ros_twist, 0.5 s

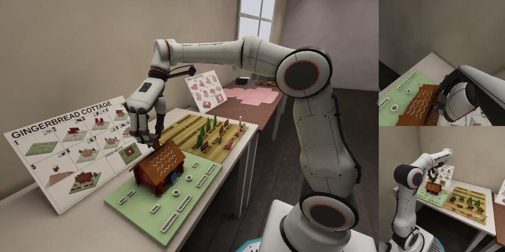R 571 129 189, -2 3 -100, -2 100 3, 22, tips 21 46 176, 33 89 177, 9 89 178, -15 60 80, -31 59 72. Base. Camera 177 470 482, 51 -73 -46, -83 -56 -5

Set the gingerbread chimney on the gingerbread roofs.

twist: {linear: {x: -0.009, y: -0.001, z: -0.017}, angular: {x: -0.01, y: -0.10, z: 0.04}}
gripper: {position: 0.007}
thumb: {thumb_x: 0.000, thumb_y: 0.000, thumb_z: 0.000}
index: {index_x: 0.000, index_y: 0.000, index_z: 0.000}
middle: {middle_x: 0.000, middle_y: 0.000, middle_z: 0.000}
ring: {ring_x: 0.000, ring_y: 0.000, ring_z: 0.000}
little: {little_x: 0.000, little_y: 0.000, little_z: 0.000}
cmd_vel: {linear: {x: 0.000, y: 0.000}, angular: {z: 0.000}}
